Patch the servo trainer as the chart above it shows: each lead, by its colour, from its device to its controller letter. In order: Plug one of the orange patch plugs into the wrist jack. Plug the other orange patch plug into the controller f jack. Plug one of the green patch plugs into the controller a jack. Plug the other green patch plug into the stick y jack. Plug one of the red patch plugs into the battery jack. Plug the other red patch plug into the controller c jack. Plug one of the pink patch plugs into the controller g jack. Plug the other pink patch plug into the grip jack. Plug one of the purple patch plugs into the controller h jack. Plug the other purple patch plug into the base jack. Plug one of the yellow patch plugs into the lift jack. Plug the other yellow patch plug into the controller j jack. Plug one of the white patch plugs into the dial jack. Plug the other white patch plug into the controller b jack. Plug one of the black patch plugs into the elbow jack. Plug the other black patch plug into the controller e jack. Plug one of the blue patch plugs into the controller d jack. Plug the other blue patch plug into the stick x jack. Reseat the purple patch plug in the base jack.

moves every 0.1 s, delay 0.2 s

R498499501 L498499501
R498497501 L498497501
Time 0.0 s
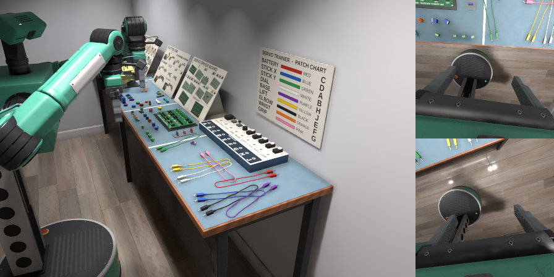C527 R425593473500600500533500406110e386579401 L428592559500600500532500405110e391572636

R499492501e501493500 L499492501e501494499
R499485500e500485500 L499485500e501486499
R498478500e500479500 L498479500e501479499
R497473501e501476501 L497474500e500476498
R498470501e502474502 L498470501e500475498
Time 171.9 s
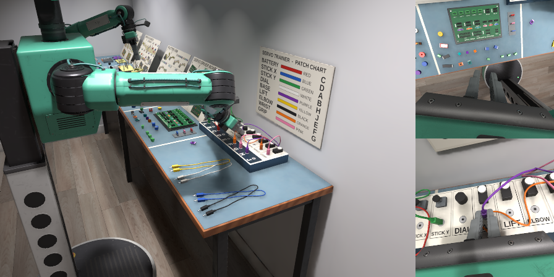C527 R537653570564569532545500410010e504571472 L411585636522597486511484402019e314562659

hold
hold
hold
R499502499500500501515
R499502499500500501509
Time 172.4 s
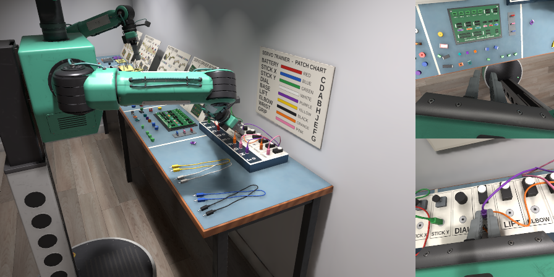C527 R537653570564570532545500411010e505570472 L411585636522597486511484402019e314562659

hold
hold
R498495498
R494487495
R488477491
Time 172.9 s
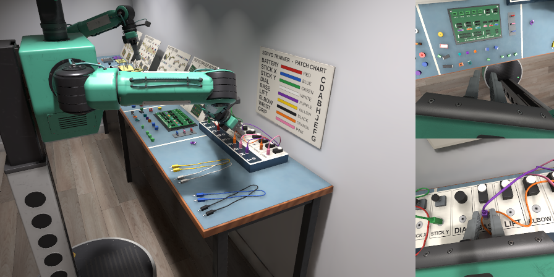C527 R537654570563571532545500411019e505570472 L411585636522597486511484402019e313562659

R480468486499500501500
R472463480497501505500
R463462471493502513500
R458467465490504521500
R457476463487505528500
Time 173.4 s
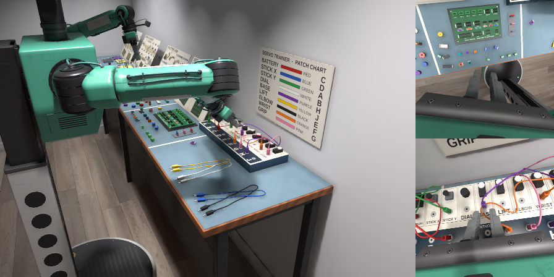C527 R525638562557577528544500410019e506558463 L411585636522597486511484402019e313562658

R458487464485505532500
R458494465485505533500
R458499465486505534500e501505487
R457505465487505535500e502514487
R458510465487505535500e502520490
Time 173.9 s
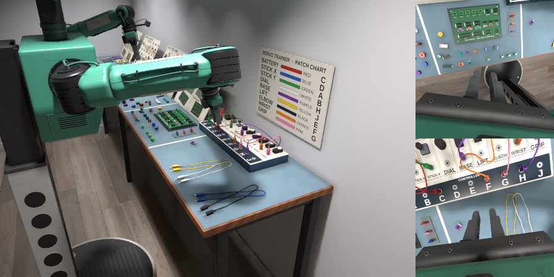C527 R503631544510599503536500407019e505552454 L411585636522597486511484402019e314562659

R459516465488505535500
R460521466489505534500
R460527467489504534500
R462532470491504531500
R467535475493503523500e498536495
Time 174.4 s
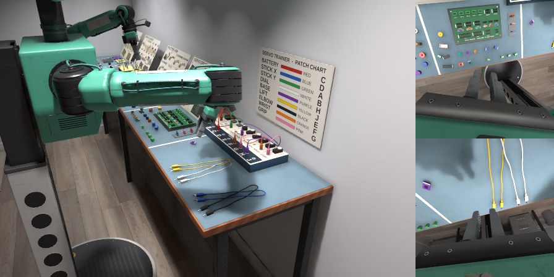C527 R482640527451586486528500404019e506566447 L411585636522597486511484402019e314563659

R474535481496502514500
R483529488498501506500
R490521494
R496510497500500501500
hold
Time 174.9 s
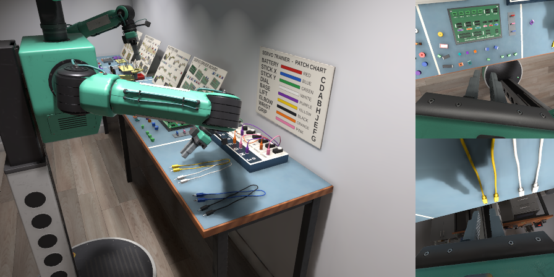C527 R471656519432571482525500403019e505580445 L411585636522597486511484402019e313563659

R500500499
hold
R498501498500500499497
R493504497500500499507
R489509495
R486514495
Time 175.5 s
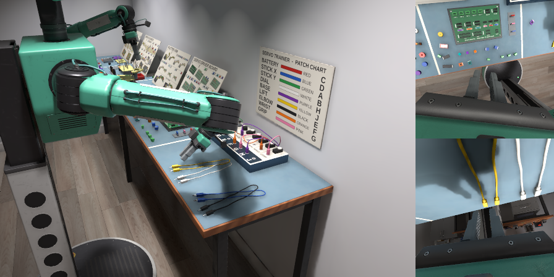C527 R470658519432571482525500403016e505581445 L411585636522597486511484402019e314562659

R487516495
R490515497
R494511497
hold
R499501499501500500484
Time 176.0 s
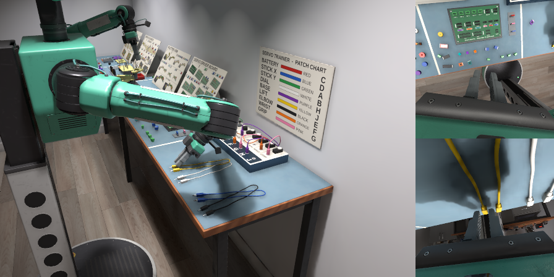C527 R464665517432571482525499403016e504586445 L411585636522597486511484402019e314562659

hold
hold
hold
R499498499
R499493499
R501484499e502489500
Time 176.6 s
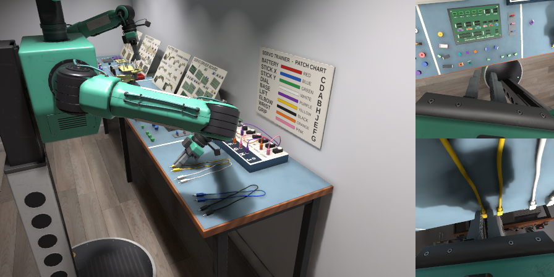C527 R464665517432571482525500403010e504586444 L411585636522597486511484402019e314562659

R505474498500499499500
R509464498501498496500
R514454498503496490500
R520447497505495484500e502455489
R526443496507493479500
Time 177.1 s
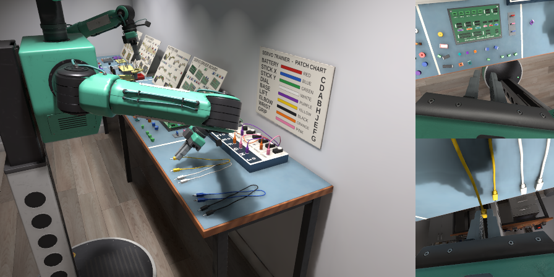C527 R468651517437576482528500404010e505576441 L411585636522597486511484402019e314563659

R530442495508492476500
R533442494510491475500
R534442493510491475500
R533442493511492476500e488463473
R531442493512492476500e486468471
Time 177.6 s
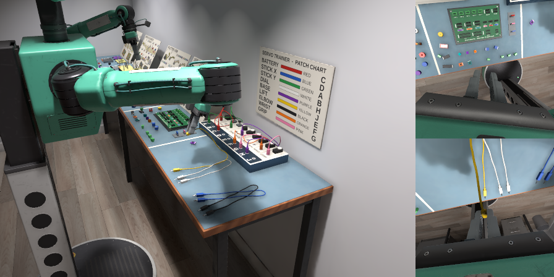C527 R483621515476597489541500409010e502552430 L411585636522597486511484402019e314563659

R528442493513491476500e484473468
R524442493513491477500e482478468
R519443494514492478500
R514446495515492478500
R509450496516492478500
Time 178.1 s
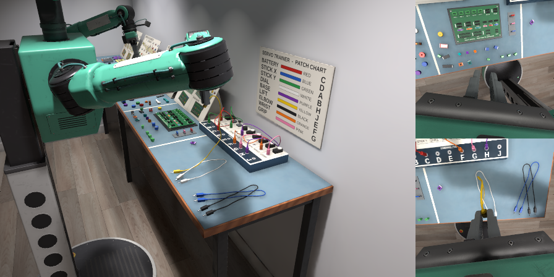C527 R497592512518598512555500416010e493538413 L411585636522597486511484402019e314562659

R506452497515492479500
R503454499514493482500e485499474
R500455500512494486500e486496480
R497455501508496491500
R493457501504498496500
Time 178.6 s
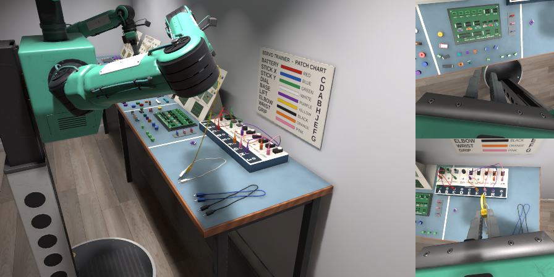C527 R500567511546580539565500424010e485537399 L411585635522597486511484402019e314562659

R488460503
R482465504
R476471505
R471478505e497477512
R467486506
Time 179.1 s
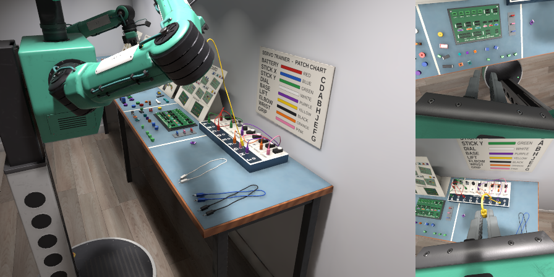C527 R493548513548577543567500425010e483529402 L411585636522597486511484402019e314562659

R465492506
R464497507500500500500
R464499507
R463500507
R465500506e495479517
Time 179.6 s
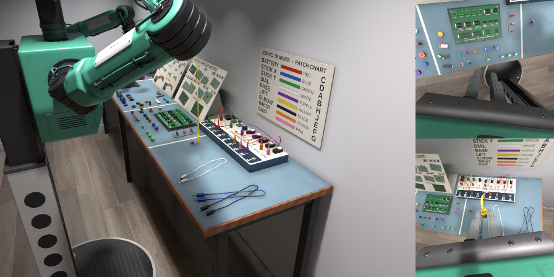C527 R475544517548576543566500425010e482518409 L411585636522597486511484402019e314562659

R469500505
R474499503
R481499502
R487500501
hold
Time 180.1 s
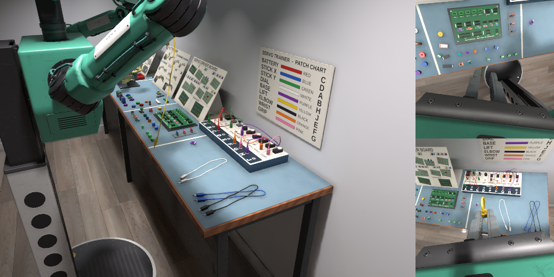C527 R461544520548576543566500425010e480509417 L411585636522597486511484402019e314562659

hold
hold
hold
R499499499
R499499498
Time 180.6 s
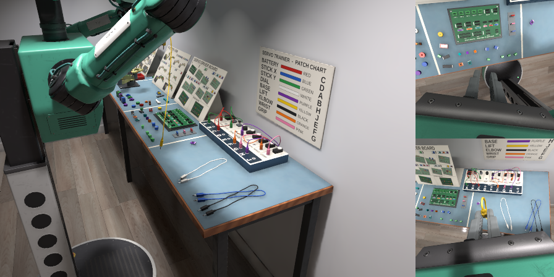C527 R460544520548577543566500425010e480508418 L411585636522597486511484402019e314562659

hold
hold
hold
hold
hold
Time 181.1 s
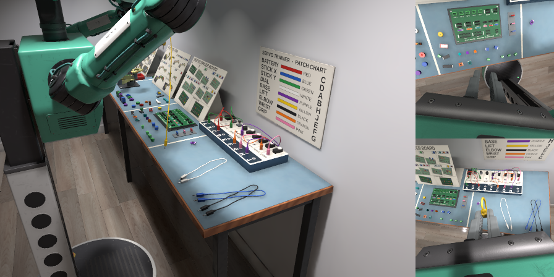C527 R459544520548577543566500425010e480508418 L411585636522597486511484402019e314562659

hold
hold
hold
hold
hold
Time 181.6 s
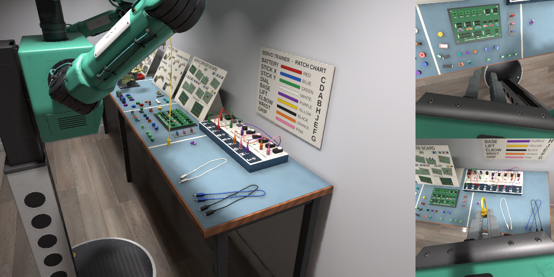C527 R459544520548577543566500425010e480508418 L411585636522597486511484402019e314562659

hold
hold
hold
hold
hold
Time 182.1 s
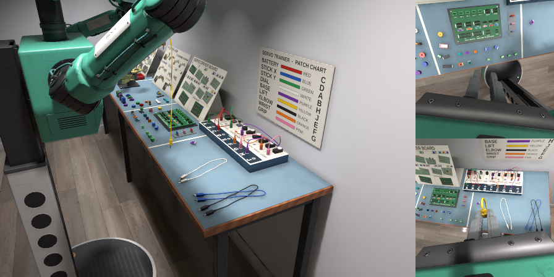C527 R459544520548577543566500425010e480508418 L411585636522597486511484402019e314562659

hold
hold
hold
hold
hold
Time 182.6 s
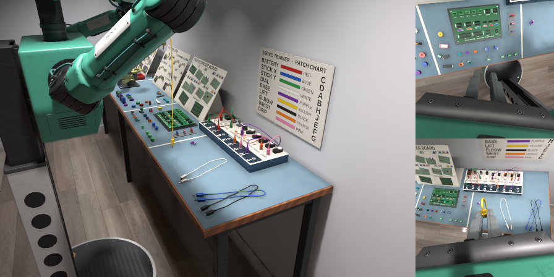C527 R459544520548577543566500425010e480508418 L411585636522597486511484402019e314562659

hold
hold
hold
hold
hold
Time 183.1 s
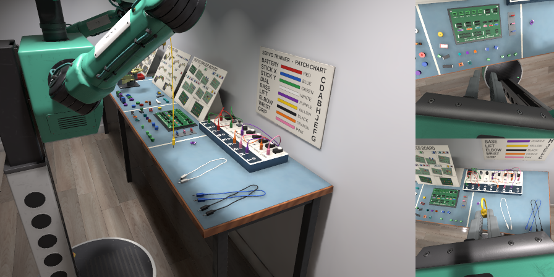C527 R459544520548577543566500425010e480508418 L411585636522597486511484402019e314562659

hold
hold
hold
hold
hold
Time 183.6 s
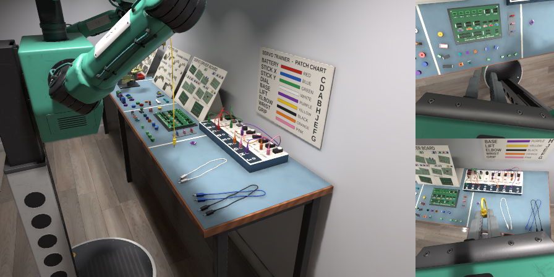C527 R459544520548577543566500425010e480508418 L411585636522597486511484402019e314562659

hold
hold
hold
hold
hold
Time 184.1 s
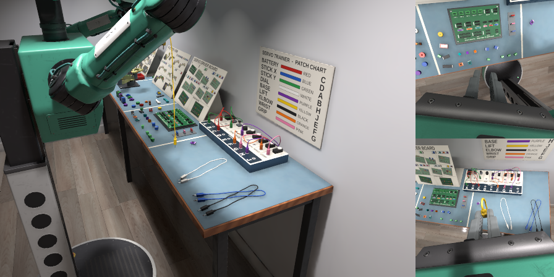C527 R459544520548577543566500425010e480508418 L411585636522597486511484402019e314562659

hold
hold
hold
hold
R501503500
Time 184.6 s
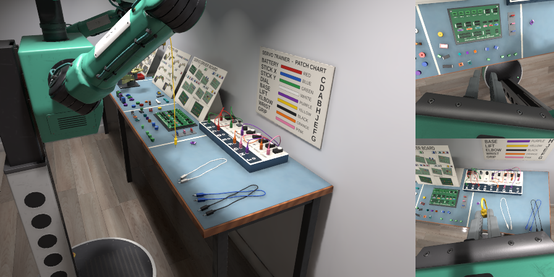C527 R459544520548577543566500425010e480508418 L411585636522597486511484402019e314562659

R503508503
R506514505
R509519507
R511526508e509509507
R513530509500499500500e511512507
R518530510501498499500e514517506
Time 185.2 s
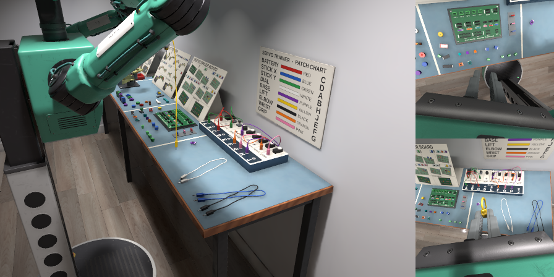C527 R463551524548577543566500425010e483511421 L411585636522597486511484402019e314562659

R524529511501498499500e516521504
R530528512501498499500e516524502
R536527514501498499500e515526501
R542526517502497499500e514527500
R548526519502497499500
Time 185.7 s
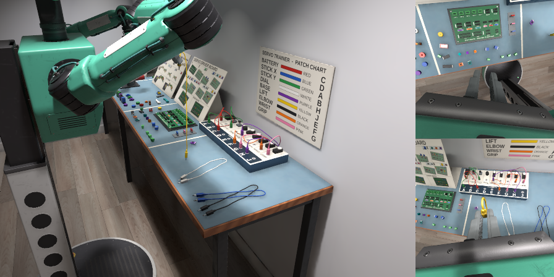C527 R475567530547576545569500427010e491522423 L411585636522597486511484402019e314562659

R551527520501497498500
R552529520501498498500
R552531521502498498500e511524508
R551534521502497499500
R550535520502497498500
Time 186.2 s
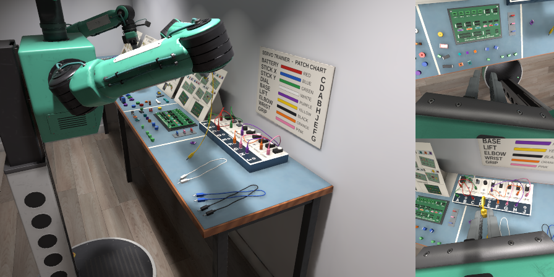C527 R501581541546575548572500430010e497536426 L411585636522597486511484402019e314562659

R550537520502497498500
R548540519
R545543518501498499500
R539546516501497499500e508525518
R534548514502497498500e507526518
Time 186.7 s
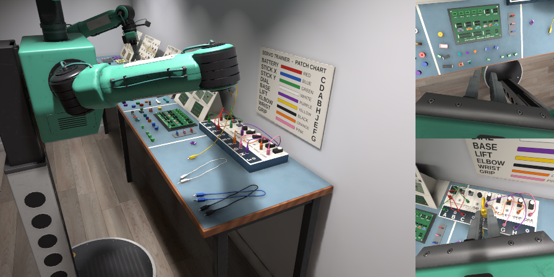C527 R526602552545573551575500434010e503549433 L411585636522597486511484402019e314562659

R526550510502498498500
R519551507502498499500
R512551504
R507548502501499500500
R502541500
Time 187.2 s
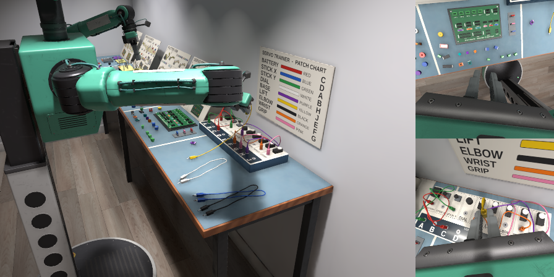C527 R541628558544571555578500438010e505564441 L411585636522597486511484402019e313562658

R500532499
R499522499
R499514499
R499507499
hold
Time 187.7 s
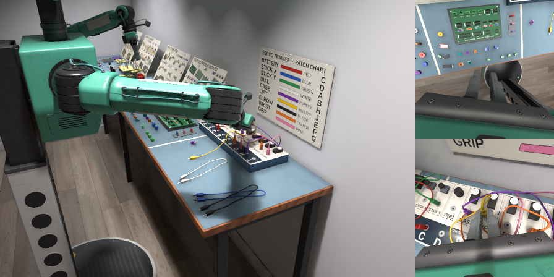C527 R542646559544571555578500438010e505574443 L411585636522597486511484402019e313562658

hold
hold
R500503498
R501506498
R501507498
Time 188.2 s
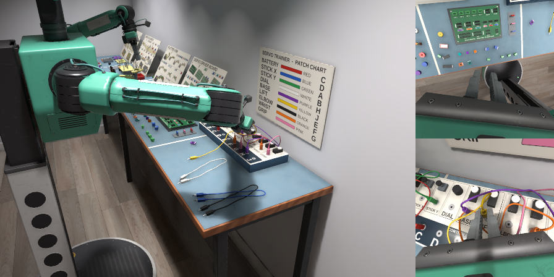C527 R542647559544571555578500438010e505575443 L411585636522597486511484402019e313562658

R500505499
R499505499
R499507499
R499509499
R499513499
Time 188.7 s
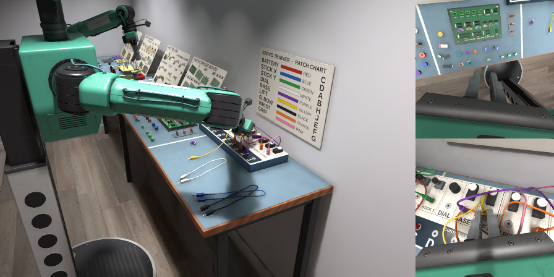C527 R543651559544571555578500438010e505578444 L411585636522597486511484402019e313562658

R499514499
R499516499
R499513499
R499512498
R500508498e501496504
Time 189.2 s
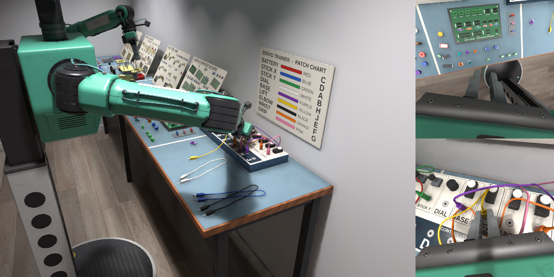C527 R543654559545569556578500438010e505581444 L411585635522597486511484402019e314562659

R500503498e502491506
R499502499e501495504
Re500500502
hold
hold
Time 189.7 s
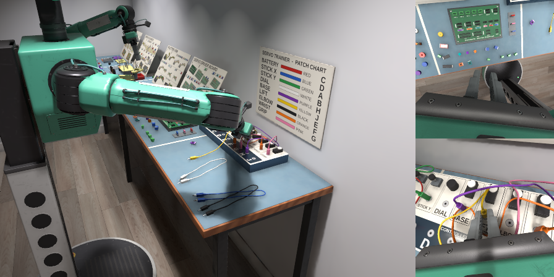C527 R543654559544570556578500438010e505579444 L411585636522597486511484402019e314562659

R499502499499500500514
R499502499499500500509
hold
hold
R499497498
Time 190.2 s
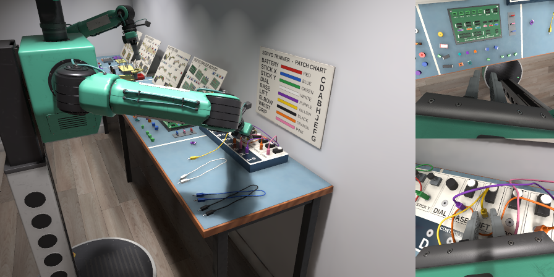C527 R543655559544571555578500438019e505579444 L411585636522597486511484402019e314562659

R496489495
R492479491
R486468487499501501500
R479462483496502504500
R471461483489505510500
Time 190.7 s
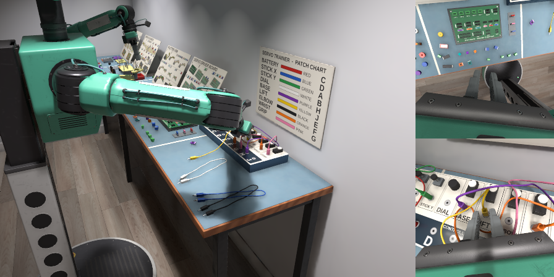C527 R540649556544571555578499438019e505575440 L411585636522597486511484402019e313562659

R466465483481508516500
R463474486477510521500
R463484487476511523500
R463494488476512525500
R462499488477512526500
